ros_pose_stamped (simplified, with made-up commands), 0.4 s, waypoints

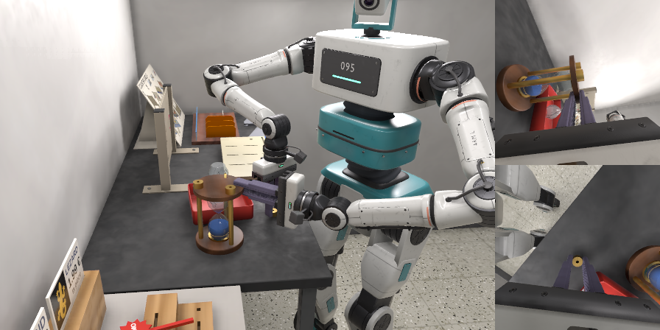R 327 -68 21, 0 0 -100, 100 9 0, 24. L 471 -26 161, 43 -90 0, 0 0 100, 10. Base. Camera 977 748 645, -51 -75 -42, -83 56 0
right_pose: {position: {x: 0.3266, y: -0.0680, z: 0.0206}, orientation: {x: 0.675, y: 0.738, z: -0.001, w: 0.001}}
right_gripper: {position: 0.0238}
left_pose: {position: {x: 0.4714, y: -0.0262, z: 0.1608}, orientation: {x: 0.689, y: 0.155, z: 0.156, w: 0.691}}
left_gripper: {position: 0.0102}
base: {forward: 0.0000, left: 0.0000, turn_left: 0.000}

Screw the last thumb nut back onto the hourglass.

right_pose: {position: {x: 0.3393, y: -0.0664, z: 0.1024}, orientation: {x: 0.535, y: 0.845, z: -0.002, w: 0.001}}
right_gripper: {position: 0.0000}
left_pose: {position: {x: 0.4715, y: -0.0261, z: 0.1607}, orientation: {x: 0.686, y: 0.153, z: 0.159, w: 0.694}}
left_gripper: {position: 0.0014}
